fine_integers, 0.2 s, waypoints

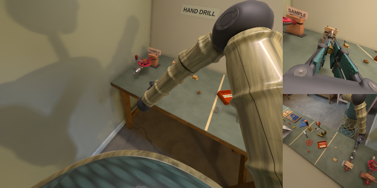R 721 190 857, 99 -11 -4, -11 -99 0, 13. Base. Camera 121 37 1390, 60 32 -73, 47 -88 0
72068,18989,85716,22090,-1121,21218,1275,0,0,0

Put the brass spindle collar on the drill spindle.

72540,18921,85593,21986,-1266,21276,0,-2,0,-1
